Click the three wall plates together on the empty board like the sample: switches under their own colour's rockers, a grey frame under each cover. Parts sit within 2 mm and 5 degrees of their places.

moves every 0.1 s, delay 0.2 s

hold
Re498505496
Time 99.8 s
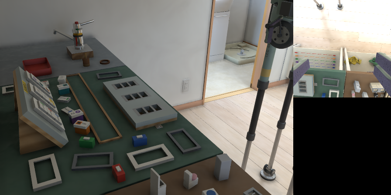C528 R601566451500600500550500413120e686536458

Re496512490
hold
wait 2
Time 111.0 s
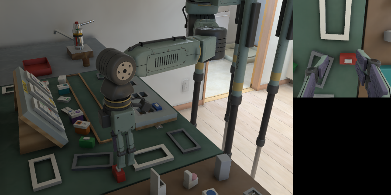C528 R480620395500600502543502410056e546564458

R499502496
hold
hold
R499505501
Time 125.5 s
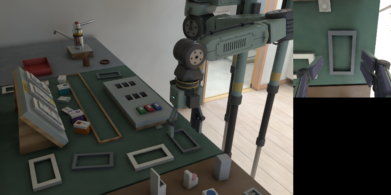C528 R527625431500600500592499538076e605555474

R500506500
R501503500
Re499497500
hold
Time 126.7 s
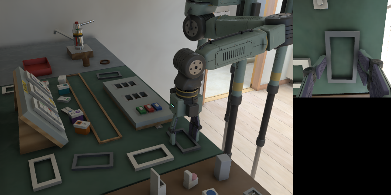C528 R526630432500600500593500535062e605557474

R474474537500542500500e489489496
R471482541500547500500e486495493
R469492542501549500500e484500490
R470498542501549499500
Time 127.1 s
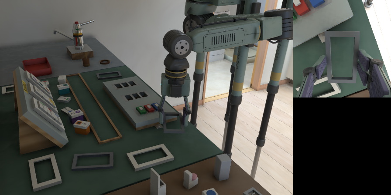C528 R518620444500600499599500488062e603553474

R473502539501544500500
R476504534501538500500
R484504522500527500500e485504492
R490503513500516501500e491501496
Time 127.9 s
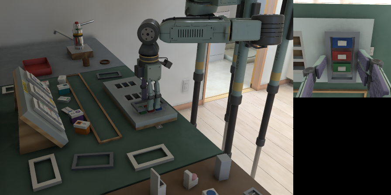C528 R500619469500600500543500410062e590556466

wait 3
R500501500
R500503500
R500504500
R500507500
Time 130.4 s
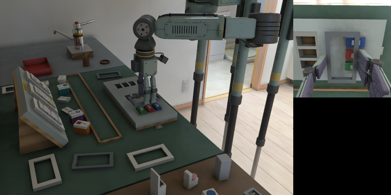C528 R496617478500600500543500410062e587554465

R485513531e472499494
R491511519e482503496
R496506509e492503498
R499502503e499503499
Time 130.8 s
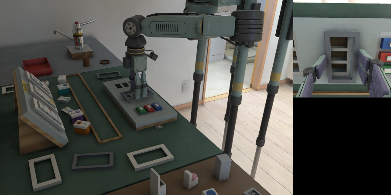C528 R488621494500600500543500410062e573552461

R500500500500500500500e499501500
Re499501500
hold
hold
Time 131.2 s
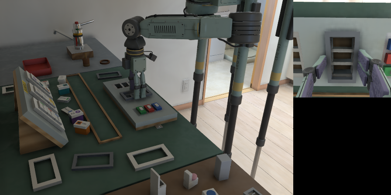C528 R488622495500600500543500410062e571553461

R500501500
hold
R501502500
R501504500
R500507500
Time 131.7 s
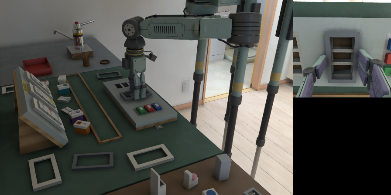C528 R488622495500600500543500410062e571553461

R500508500
R500510500
R500512500
hold
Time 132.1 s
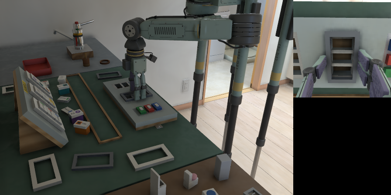C528 R488623495500600500543500410062e571554460

hold
R500506500
R500501500500500500510
R500500500
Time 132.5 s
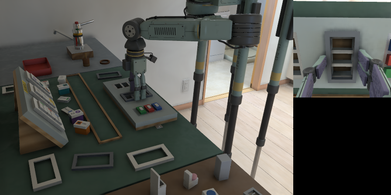C528 R488624495500600500543500410062e571554460

hold
hold
hold
R500498500
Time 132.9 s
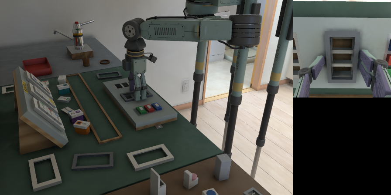C528 R488624495500600500543500410072e571555460

R500496500
R500492500
R499489501
R496489506500501500500
R492491514e485491500
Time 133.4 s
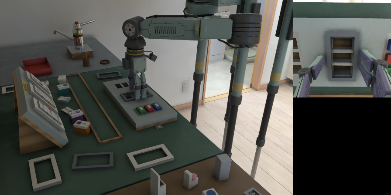C528 R488622495500600500543500410072e571554461

R485494527500502500500e470489499
R479497540500503500503e456491498
R473500551500504500500e441493500
R470501558500504500500e431494505
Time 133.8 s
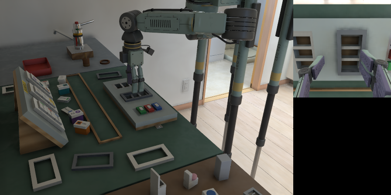C528 R484618502500600500541500409072e564550461

R468500561501504500500e427492513
R468500559501504500500e430495518
R469503560501504500500e430497525
R469505558500504501500e435499530
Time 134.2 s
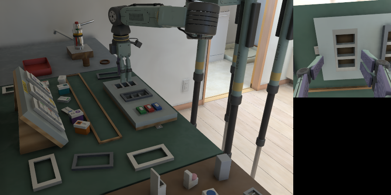C528 R471618526500600499536499407075e535546463

R471506553500504501500e443502531
R476506546501503501500e454505529
R483505531e470505521
R489504520501501501500e482502514
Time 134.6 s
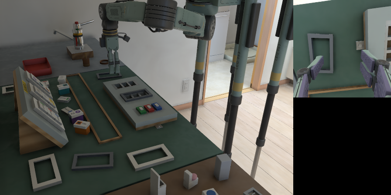C528 R458619551501600499530499405075e506546476

R495502508
hold
hold
hold
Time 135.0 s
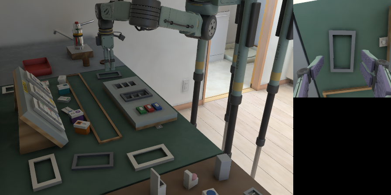C528 R453621561500600500528500404075e496546483

hold
hold
R501504500
R501509500
R500517500
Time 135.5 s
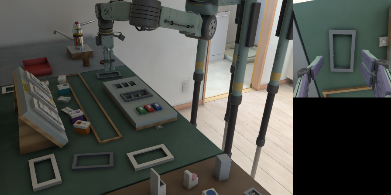C528 R453621561500600500528500404075e497547483

R500521500
R500518501
R500512500500501500475
R500506500
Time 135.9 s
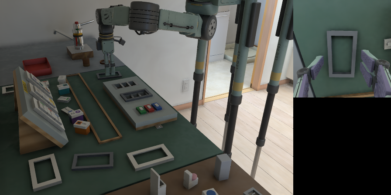C528 R453628561500600500528500404075e496550483

R500502500500500500500
hold
hold
R504495493500499500500
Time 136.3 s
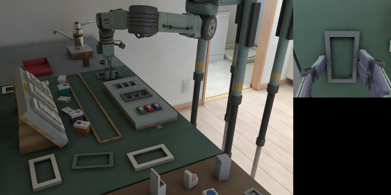C528 R453631561500600500528500404063e495552483

R508489485500498500500e516490490
R516479472500497500500e531485481
R523473460500496500500e546484473
R529476448500494500500e560488468
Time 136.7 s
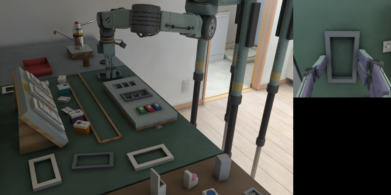C528 R455629558500600500529500404062e498550480

R532484442500493499500e568494469
R530496446500494499500e564500476
R526505454499495499500e554504483
R519509467499496499500e537506490
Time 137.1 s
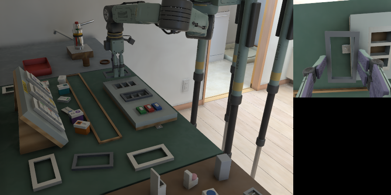C528 R467619537499600501537501407062e524545467

R511508480e521505495
R505506490
hold
R500500500
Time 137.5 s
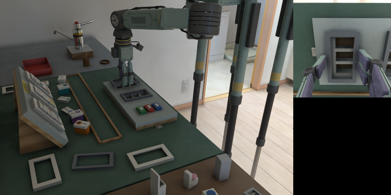C528 R475622522500600500542500409062e542547462

hold
R500500500
R500502500
R500504500500499500500
R500507500
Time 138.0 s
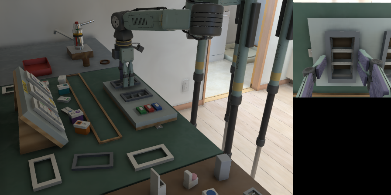C528 R476622521500600500542500409062e542548461

R500508500
R500510500
R500512500
hold
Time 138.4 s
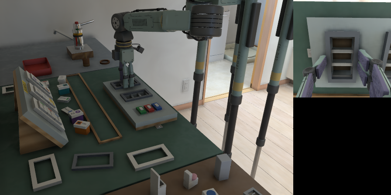C528 R476623521500600500543500410062e542548461

hold
R500506500
R500501500500500500510
hold
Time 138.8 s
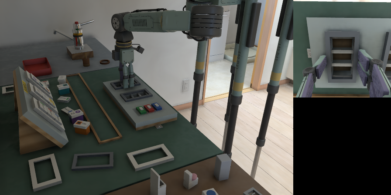C528 R476623521500600500543500410062e542549461

R500500500
hold
hold
R500499500
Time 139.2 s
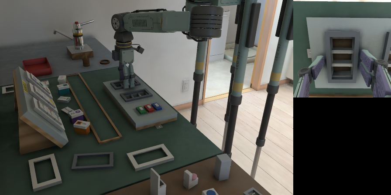C528 R476624521500600500543500410072e542549461

R500497500
R500493500
R500491498
R499489493500501500500
R498488485e512495500
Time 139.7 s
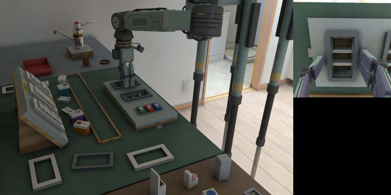C528 R476622521500600500543500410072e542548461

R496489470500503500500e518496500
R494491456500504500500
R493495446500505500500
R491497438500505500503
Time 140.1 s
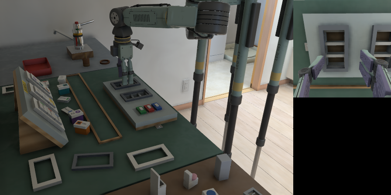C528 R474617514500600500541500409072e548546461

R491499435500505500500e515509498
R492500436499506500500e510506499
R492501434499506500500e505507499
R491501434499506500500e500509498
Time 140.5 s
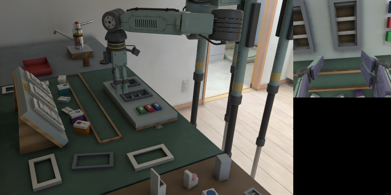C528 R471615488500600501534501406075e557551460

R491501435499506500500e494508498
R490502435499506500500e489508498
R491504436499505500500e484509498
R491506436498505500500e482508499
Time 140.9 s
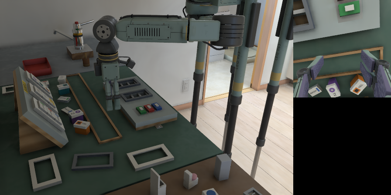C528 R467615459500600501525501403075e557555459

R490508434498506501500e475509499
R490509437499506501500e469510500
R492509441499505500500e466511502
R492507451498504500500e468508505
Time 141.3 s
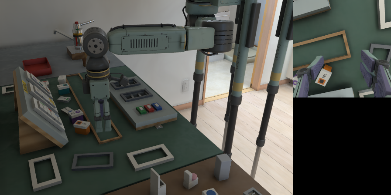C528 R463617431500600501516501401075e549559458

R494505466498503500500
R495503479498502500500
R497502491
R498500497
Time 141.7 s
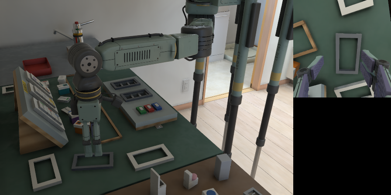C528 R461621409500600502510502401075e534563460

hold
hold
R499505500
R498510500
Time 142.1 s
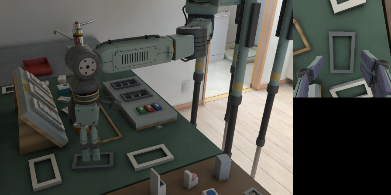C528 R460621407500600500509500400075e532563460

R498517500
R499521500
R500518500
R500511500500500501475
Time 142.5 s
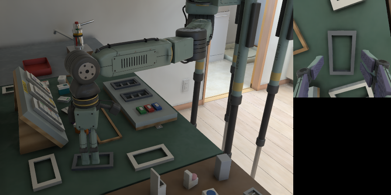C528 R459625407500600500509500400075e532566460

R500506501
R500503500500500500500
hold
hold
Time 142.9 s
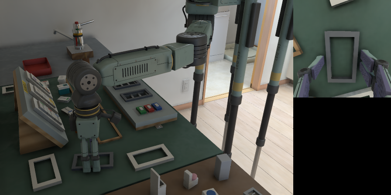C528 R459631407500600500509500400071e533569460

hold
hold
hold
R504495507500499500500
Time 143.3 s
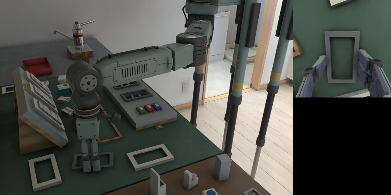C528 R459631407500600500509500400062e532569460

R509488515500498500500e523488496
R517477526500496500500
R525469538500494500500
R531471547501492500500e552480499
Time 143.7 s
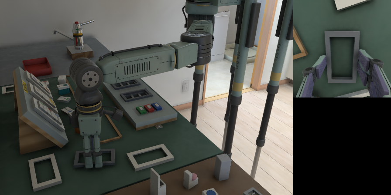C528 R461629410500600500511500401062e537567459

R536476555502491500500e554480503
R537486557502491499500e552486506
R538495558502491499500e547491508
R537500557502491499500e544494510
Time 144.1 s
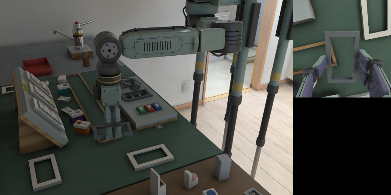C528 R474617429499600499522499402062e560558458

R537503557502491499500e542494512
R532505550501492500500e535495512
R527508542501493500500
R520508531502495499500
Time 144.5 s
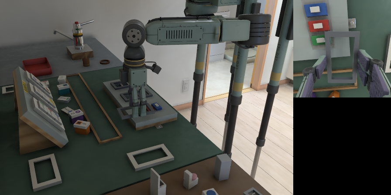C528 R491616455500600499535499406062e581554463

R511505518502497500500
R505503509
hold
hold
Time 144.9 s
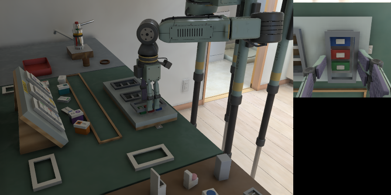C528 R500619468500600500542500409062e590554466

hold
R499502500
R499505500
R500509500
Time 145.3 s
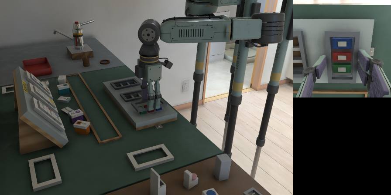C528 R500619469500600500542501409062e591554467

R500512500
R500513500
R500513500e498502499
R500513500
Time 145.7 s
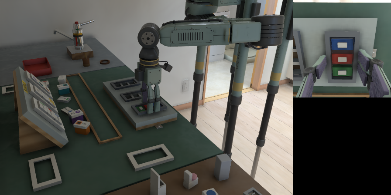C528 R500623469500600500542501409062e590557466

R500515500
R500516500
hold
hold
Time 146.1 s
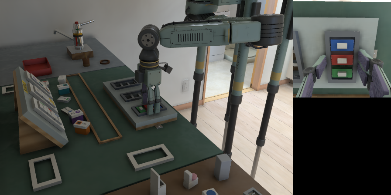C528 R500624469500600500542500409062e590556466

R500508500
R500502500501500499510
R500500500
hold
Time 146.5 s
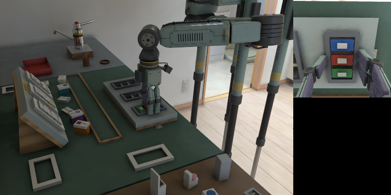C528 R500624469500600499542499409062e590556466

hold
hold
R500498500
R500496500
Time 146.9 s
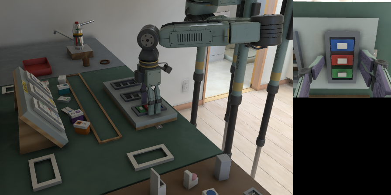C528 R500624469500600500542500409072e590556466

R500493500
R499490500
R493488502500501500500
R485489506500503500495
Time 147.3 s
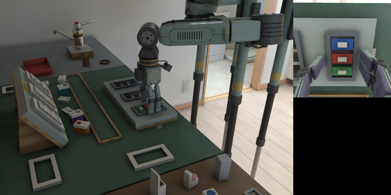C528 R500621469500600500542500409072e590555466

R470492511500507500500e470494490
R456495515500510500488e455494487
R445498519500512500500e442498486
R439500521500513500488e435501489
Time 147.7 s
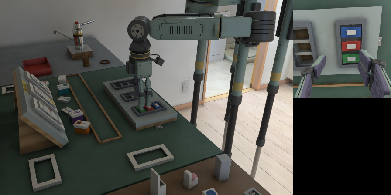C528 R490617473500600500535500406066e583553464

R436500523500514501500e432502494
R437501522500514501488e434503500
R436501522500515501500e434506505
R435502523500515501495e433507511
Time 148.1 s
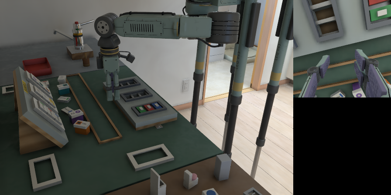C528 R463617482501600500516500401051e554552459

R436504523499514501500e435507516
R437505522499514501500e438507521
R442506520500513501500e445509523
R450507517500511501500e454509523
